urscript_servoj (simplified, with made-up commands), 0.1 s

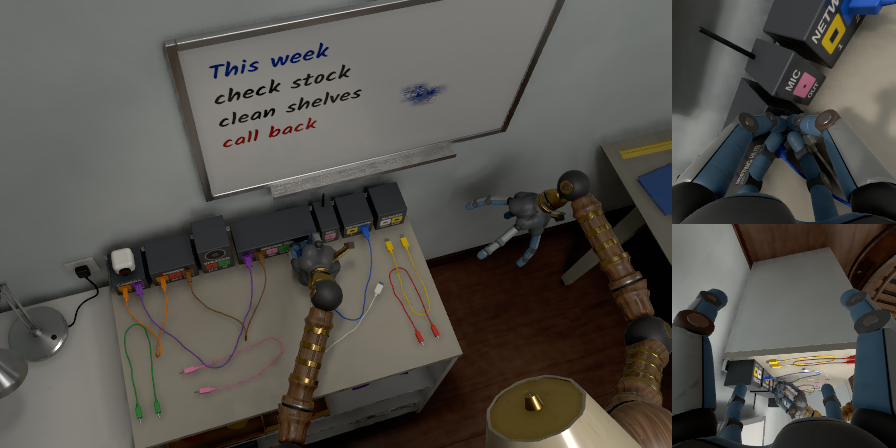R joints 60 57 -68 77 81 -91 -115, 744 -405 94, 9 49 -86, -59 73 36, 195, tips 0 -110 179, 109 0 179, 0 109 179, -109 0 179. L joints 34 28 -60 95 1 -60 105, 873 117 51, 80 -7 -60, -24 -95 -19, 16, tips 0 18 179, 11 3 176, -1 -17 177, -20 0 179. Torso joints 298. Base. Camera 67 357 1755, 44 -17 -88, -29 -96 4
right: servoj([1.0546, 0.9999, -1.1814, 1.3513, 1.4167, -1.5933, -2.0094])
right: rq_move(0)
right: set_thumb([0.000, -0.110, 0.179])
right: set_index([0.109, 0.000, 0.179])
right: set_middle([0.000, 0.109, 0.179])
right: set_ring([-0.109, 0.000, 0.179])
left: servoj([0.5854, 0.4944, -1.0511, 1.6552, 0.0226, -1.0486, 1.8393])
left: rq_move(235)
left: set_thumb([0.000, 0.018, 0.179])
left: set_index([0.011, 0.003, 0.176])
left: set_middle([-0.001, -0.017, 0.177])
left: set_ring([-0.020, 0.000, 0.179])
set_torso([0.298])
set_base([0.000, 0.000, 0.0000])

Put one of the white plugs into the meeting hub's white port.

right: servoj([1.0553, 1.0002, -1.1811, 1.3531, 1.4171, -1.5941, -2.0081])
left: servoj([0.6042, 0.4954, -1.0716, 1.6841, 0.0152, -1.0703, 1.8398])
left: rq_move(207)
left: set_thumb([0.000, 0.026, 0.179])
left: set_index([0.031, -0.001, 0.180])
left: set_middle([-0.002, -0.036, 0.180])
left: set_ring([-0.026, 0.000, 0.179])
set_base([0.000, 0.000, 0.0001])
